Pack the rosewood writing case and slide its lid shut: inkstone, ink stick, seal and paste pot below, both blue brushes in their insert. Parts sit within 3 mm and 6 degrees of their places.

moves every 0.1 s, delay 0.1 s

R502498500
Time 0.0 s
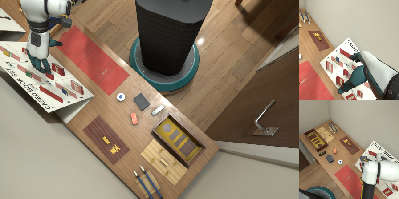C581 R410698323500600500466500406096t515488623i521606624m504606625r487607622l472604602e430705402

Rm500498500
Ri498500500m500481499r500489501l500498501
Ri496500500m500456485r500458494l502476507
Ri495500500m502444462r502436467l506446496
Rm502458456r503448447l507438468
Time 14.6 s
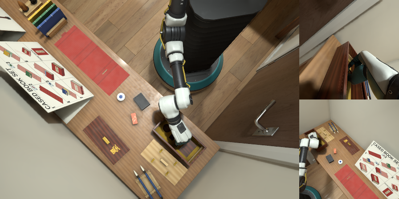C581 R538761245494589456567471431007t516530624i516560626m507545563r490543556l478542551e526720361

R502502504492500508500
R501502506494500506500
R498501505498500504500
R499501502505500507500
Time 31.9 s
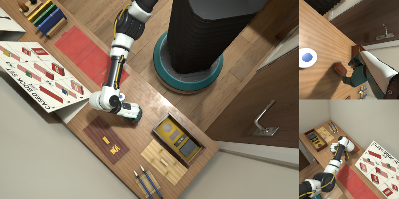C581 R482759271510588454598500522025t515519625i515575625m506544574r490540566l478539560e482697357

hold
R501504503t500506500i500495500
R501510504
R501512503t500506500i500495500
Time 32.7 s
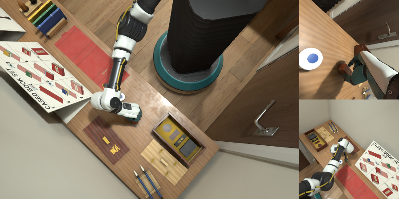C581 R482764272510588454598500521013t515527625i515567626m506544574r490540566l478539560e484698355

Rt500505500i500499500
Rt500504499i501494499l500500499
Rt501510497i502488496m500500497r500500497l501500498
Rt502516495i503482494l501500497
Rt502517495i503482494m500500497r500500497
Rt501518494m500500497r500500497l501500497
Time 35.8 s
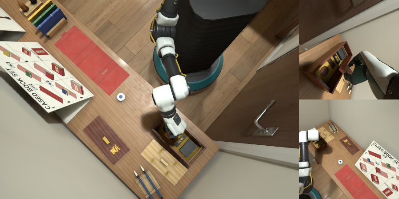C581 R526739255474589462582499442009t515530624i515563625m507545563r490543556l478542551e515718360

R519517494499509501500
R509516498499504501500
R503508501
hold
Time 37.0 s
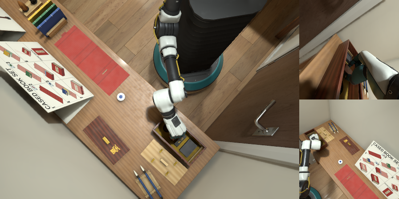C581 R531759253493591459569475432009t515530624i515563625m507545563r490543556l478542551e519721366

R498502498497500503500
R500501500494500506500
R502502504492500508500
R500500505494500506500
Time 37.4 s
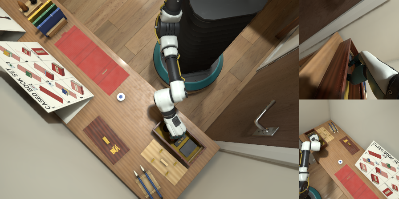C581 R531761252487588454571475434009t515530624i515563626m507545563r490543556l478542551e520722367

R498499505498500504500
R500498502504500506500
R503499499509500510500
R504500497511500512500
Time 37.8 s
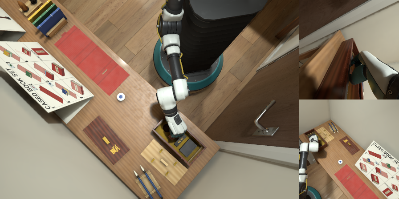C581 R530761253480586454573482434009t516531624i515564626m507545563r490543556l478542551e522723369

R505500498511500511500
R505499499507500507500
R504499500
hold
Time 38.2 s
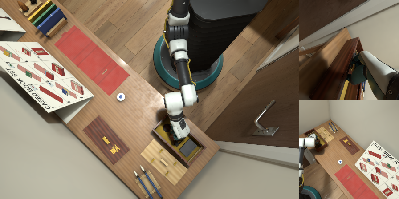C581 R531762252469588464574499433009t515530624i515564626m507545563r490543556l478542551e529721363

hold
hold
R501499500t500508498i501490497
Rt501500500i500499500
R501498501t500498500i500502500
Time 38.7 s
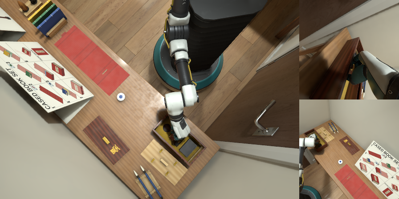C581 R532762252469588464574499433009t515530624i515564626m507545563r490543556l478542551e530721363

R500496502t500497500i500505500
R500494502t500497500
R500490502
R501484502t500499500
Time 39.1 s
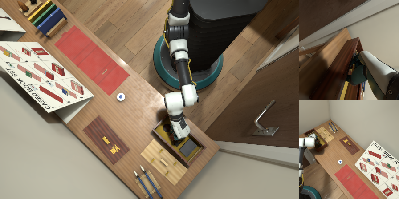C581 R532761252469588464574499433015t516527624i515568626m506545563r490543556l478542551e530721363

R501477501m500499505r500499502l500499501
R501469501m500498507r500498506l501498505
R500465501m500498508r500498504l500498504
R500469501i500499500m500498504r500498507l501499506
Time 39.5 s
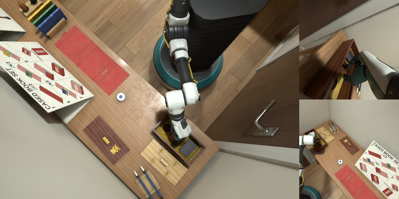C581 R532753252469588464574499433016t516526624i515569626m507544567r490542558l478541552e529721362

R501476501m500500502
R501486501m500500502r500499505l501499504
R501494501m500502503r500500502l500500502
Rm500500502l500500501
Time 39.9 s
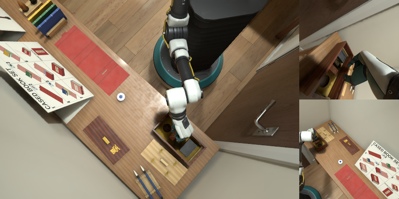C581 R532744252469588464574499433015t516526624i515569626m507542571r490540564l479540558e529720360

Rm500501502r500500501
hold
R497498503500503500500t500488500i500511500
R491498508500507499500t500486500i500514500
R483500513500512498500
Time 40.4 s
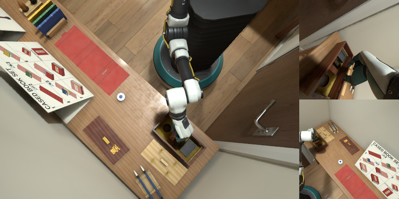C581 R531743253469588465573499432018t515524624i515570626m507543574r490540566l478539559e529720360

R477502517500516496500
R474503519500518496500
R473503519501518496500
R474504519501518496500
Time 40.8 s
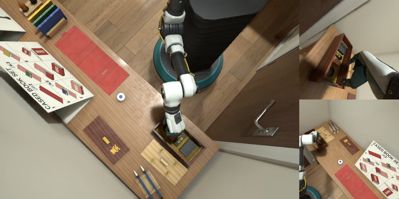C581 R522744259466590472557496418036t515512624i515582626m507543574r490540566l478539559e523722367

R474504519500519496500
R473505519500519496500
R472504519500519496500
R473505519500518496500
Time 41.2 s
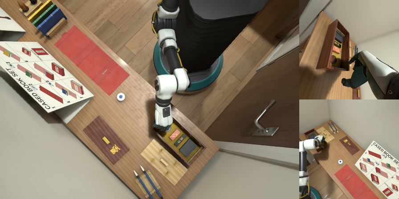C581 R510747267466592482532494406036t516512624i515582626m507543574r490540566l478539559e515723374

R473505519501518496500
R473505519501519496500
R473505519500519496500
R473506519500519496500
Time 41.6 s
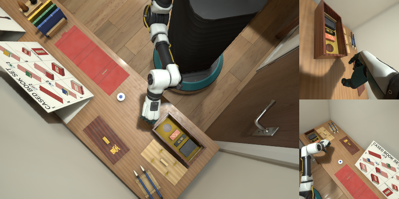C581 R498750275469595492506493400036t516512624i515582626m507543574r490540566l478539559e507722380

R472505519501519496500
R472505519501519496500
R473506519500518496500
R473506519500518496500
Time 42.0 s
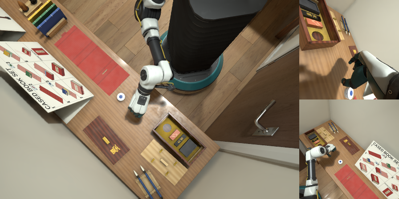C581 R486753283474596500478494403036t516512624i515582626m507543574r490540566l478539559e497719386

R473506519501519496500
R473506519501519496500
R472507519501519496500
R475506517500516497500
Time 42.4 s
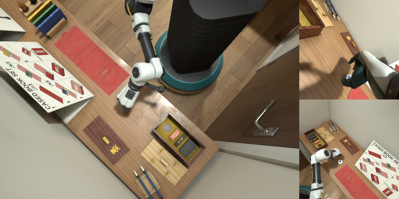C581 R474756291481598507452497412036t516512624i515582626m507543574r490540566l478539559e488714390

R481505513500513498500
R489504508501508499500
R496501503
R500499501500501500500
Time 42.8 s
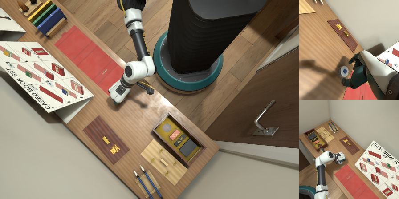C581 R466759297486599510437499423036t516512624i515582626m507543574r490540566l478539559e482710392

hold
hold
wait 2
R501499499
hold
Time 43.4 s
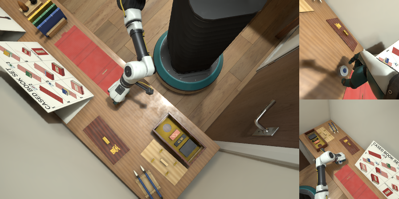C581 R466759297487599511435500424036t516512624i515582626m507543574r490540566l478539559e481709392

R501499499
hold
hold
R501505500t500507500i500496500
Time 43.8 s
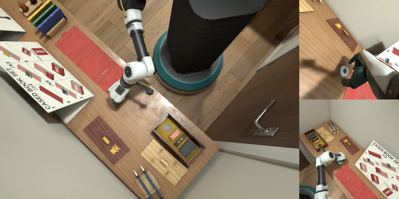C581 R466759297487599511435500424036t516512624i515582626m507543574r490540566l478539559e482710392

R501511500
R501512500i500495500
R501508500t500504500i500495500
R501504500t499503500i500494500
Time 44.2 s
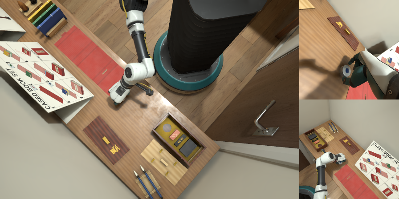C581 R466763297487599511435500424028t516518624i515578626m507543574r490540566l478539559e484712392

Rt499503500i500494500
Rt500504500i500494500
Rt500504500i500493500
Rt500505499i500493498m500500499r500500499
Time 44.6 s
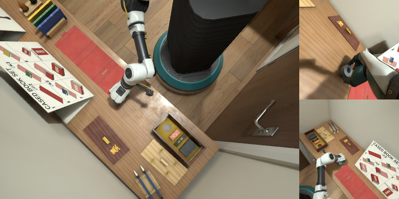C581 R466765297487599511435500424022t515521625i515572626m507543574r490540566l478539559e485712392

R501499500501500500500t501511498i502487497m500500497r500500497l501500498
Rt501518496i502482495
Ri502484496m500500497r500500497l501500497
Rt501519496i502482496m500500497r500500497
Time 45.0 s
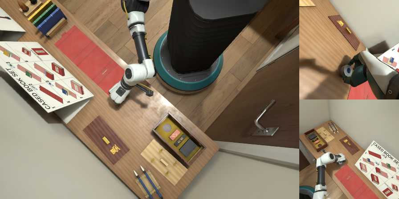C581 R466765297487598512435500424021t515521624i515570625m507544572r490540564l479539558e485712391

R503494499500499500500m500500497r500500497l501500498
R508485495500497500500m500500497r500500497l500500498
R518479488500493500500
R531479480500489500500m500500497r500500497l500500498
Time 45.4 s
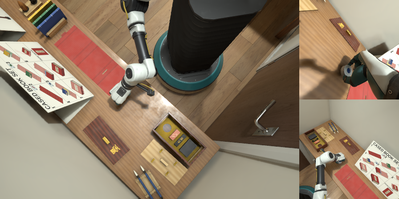C581 R468761295487598511438500422020t515522624i515570626m507544568r490540560l479539555e485712391

R540481475500486500500
R542482472500485501500m500500497r500501498l500501498
R543483472500485500500
R542484473500485500500m500501498r500501499l500501498
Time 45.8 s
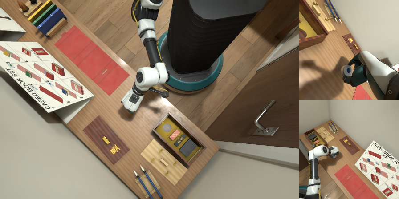C581 R481755286485598509452500412020t515522624i515570626m507544565r490540558l479540553e496718384

R542484472500485500500
R542485472500485500500m500501498r499501499l500501499
R543487472500485499500
R542488473499485500500
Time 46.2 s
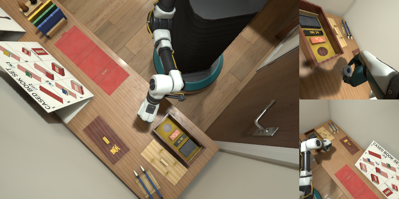C581 R501748273483598505475501403021t515522624i515570626m507545563r490541557l478541551e512722373

R543491473499484500500r500502499
R544495473500484500500
R536502478500487499500
R522511487499492499500
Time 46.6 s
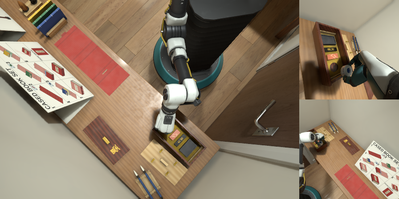C581 R519746261482598501498501400021t515522624i515570626m507545562r490543556l478541551e527721362

R509513495499497500500
R502507500
hold
hold
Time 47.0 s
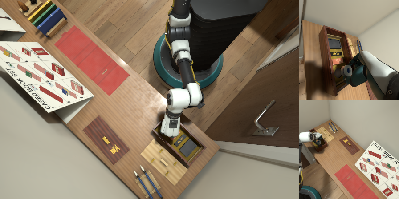C581 R523750259482598500502500400021t515522624i515570626m507545562r490543556l478541551e531720360

R501498501
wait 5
R499509503495500495500
R498519505490500490500
R497521505490500491500
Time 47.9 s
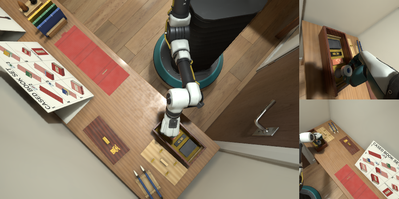C581 R523751259483599499502499400021t515522624i515570626m507545562r490543556l478541551e530721362

R499514503493500494500
R500510502497500496500
R501507501
R500503501
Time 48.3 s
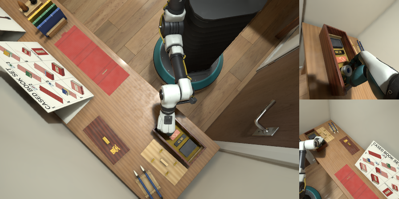C581 R522759260495599488502488401021t515522624i515570626m507545562r490543556l478541551e525723369

R500501502
R499500503500500501500
R499499503501500502500
R500499501504500505500
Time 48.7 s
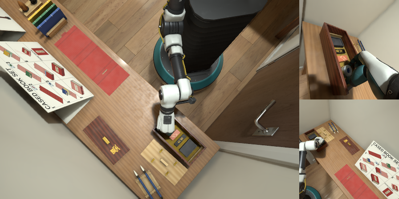C581 R522761260495599488501488401021t515522624i515570626m507545562r490543556l478541551e524723370

R502501500507500508500
R504501499509500509500
R504501499508500508500
R503500499505500505500
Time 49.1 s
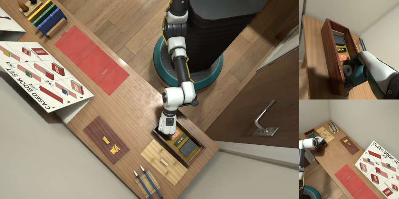C581 R522762260486599496502496400021t515522624i515571626m507545562r490543556l478541551e529722365

R502499500502500502500
R501499500
hold
hold
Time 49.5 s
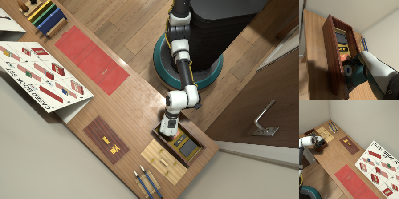C581 R522762260482598500502501400021t515522625i515571626m507545562r490543556l478541551e531721363

Rt501513497i502486496
R501499501t500504499i500495499
Rt500499500i500501500
R501497502t500497500i500504500
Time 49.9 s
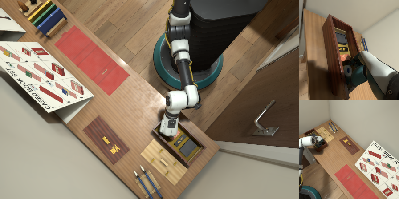C581 R522762259482598500502501400022t515521624i515571626m507545562r490543556l478541551e531721363

R501494502t500496500i500505500
R501490502t500494500i500507500m500499505r500498503l500499501
R501483501t500497500i500504500m500499506r500497504l501498505
R501476501t500499500i500501500m500500506r500498506l500499504
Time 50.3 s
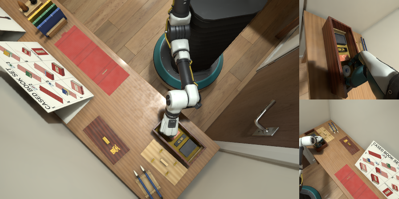C581 R523760260482598500502501400030t515516625i515578626m507544565r490542557l478541552e531721363

R500469501m499500506l500499503
R500466501t500501500m499500506r500500503l500500502
R501468501r500500502
R501474501r500500502l501500502
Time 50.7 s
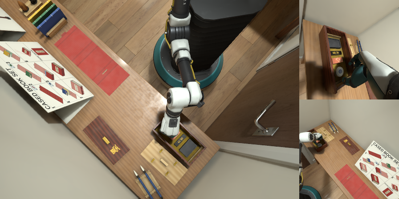C581 R523748260482598500502500400029t515516625i515577626m506544572r490540563l478540556e531720361

R501485501r500500502
Rm500500501r500500502l500500502
Rr500500502l500500502
hold
hold
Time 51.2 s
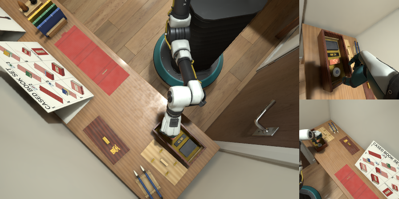C581 R523743260482598500502501400029t515517625i515578626m506544574r490540566l478539559e531719359

B503498500
B510494500
R500499499 B520487501
B529481501
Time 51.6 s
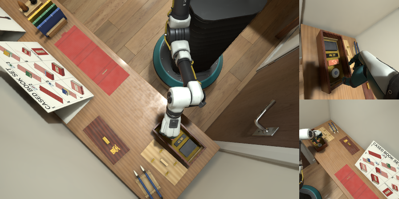C581 R522742258482598500502500400029t515517625i515578626m506544574r490540566l478539559e530719357

B536477501
B540475501
B540474501
B537476501
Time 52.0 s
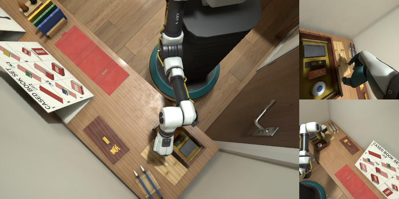C581 R514743238482598500503501400029t515517625i515578626m506544574r490540566l478539559e523719340

R502497503 B531480501
B523485500
B513492500
hold
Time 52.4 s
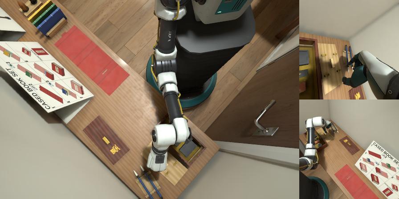C581 R509743225482598501503501400029t515517625i515578626m506544574r490540566l478539559e517720326

hold
hold
hold
hold
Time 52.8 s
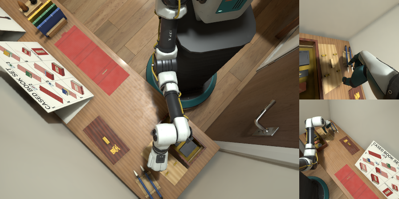C581 R509743226482598500503501400029t515517625i515578626m506544574r490540566l478539559e517720325

hold
hold
hold
hold
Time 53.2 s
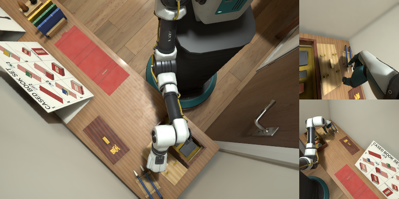C581 R509743225482598500503501400029t515517625i515578626m506544574r490540566l478539559e516719324

hold
R499499498499503497500t500505500i500493500
R497500495497507494500t500510500
R495501492495511492500t500505500i500493500
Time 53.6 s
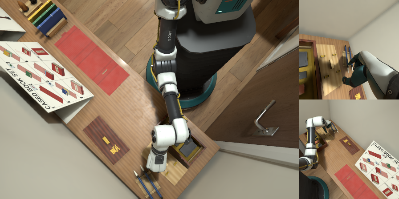C581 R509743224483599500501500400028t515517625i515576626m506544574r490540566l478539559e516719324

R495503491494513490500t500505500i500494500
R495505491494514489500t500501499i500495499
R494505491494514489500t501508499i501490498m500500499r500500499l501500499
R494506490494514490500t500502500i500496499m501500500r500500499l501500500
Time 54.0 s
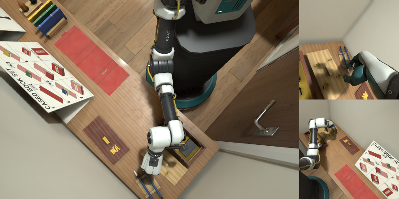C581 R507746220499600494481494402016t515525624i515567626m506544574r490540566l478539559e513719324

R495506490494514490500t501507499i501492498m500500498r500500498l500500499
R495506490494514489500t499498501i499504501m500500501r500500501l500500501
R494506491494514489500r500500501
R494506491494514489500
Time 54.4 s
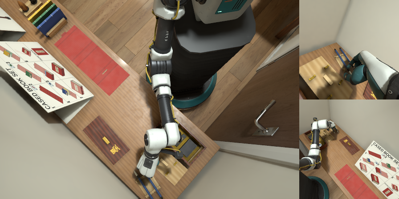C581 R505748215511598486462491408008t516530624i516561624m506544573r490540565l479539559e511719324

R495507491494514490500t500499500
R495508490494514490500
R496508491494514489500
R495507491494514489500
